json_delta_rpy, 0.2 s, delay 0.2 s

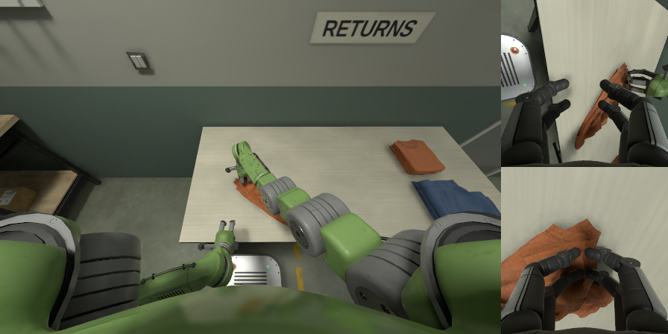R 563 39 30, 0 0 -100, 96 29 0, 5, tips 19 -13 142, 18 8 141, -18 9 141, -18 -9 141. L 253 92 127, 56 -1 -83, 83 0 56, 45, tips 19 30 147, 18 -31 147, -18 -30 147, -18 31 147. Base. Head 0 57. Camera 102 2 872, 54 0 -84, 0 -100 0

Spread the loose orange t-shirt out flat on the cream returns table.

{"right": {"grip": 0.14, "thumb": {"thumb_x": 0.0, "thumb_y": -9.6, "thumb_z": 3.6}, "index": {"index_x": 0.0, "index_y": 14.1, "index_z": 5.4}, "middle": {"middle_x": 0.0, "middle_y": 14.2, "middle_z": 4.8}, "ring": {"ring_x": 0.0, "ring_y": -14.0, "ring_z": 4.7}}}
